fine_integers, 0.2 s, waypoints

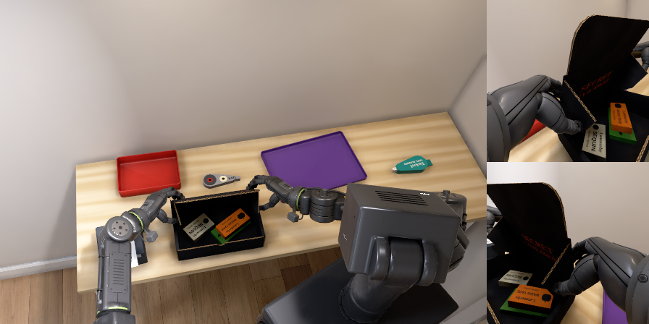R 468 -110 946, 34 55 -76, 93 -7 37, 49, tips 13 9 105, 18 71 105, 3 70 105, -10 70 102, -23 72 92. L 550 89 942, -16 -63 -76, -71 61 -35, 49, tips 13 -9 104, 18 -71 105, 3 -70 105, -11 -70 102, -23 -71 91. Base. Camera -7 291 2054, 45 -33 -83, -54 -84 4
46773,-10972,94634,-19486,-20400,-10209,4878,1309,918,10458,1786,7119,10537,340,6994,10507,-1035,6995,10211,-2306,7199,9175,54973,8909,94245,9518,-24389,7802,4932,1265,-855,10434,1764,-7101,10534,315,-6993,10517,-1055,-6995,10208,-2308,-7127,9138,0,0,0

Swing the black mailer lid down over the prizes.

44818,-10318,91634,-19297,-18900,-8770,4725,1415,918,10465,1775,6910,10482,344,6934,10508,-1030,6969,10212,-2301,7197,9176,53287,9984,91245,9993,-23401,6004,4697,1305,-891,10451,1759,-6995,10540,318,-6983,10518,-1053,-7011,10209,-2303,-7132,9138,10,-43,1
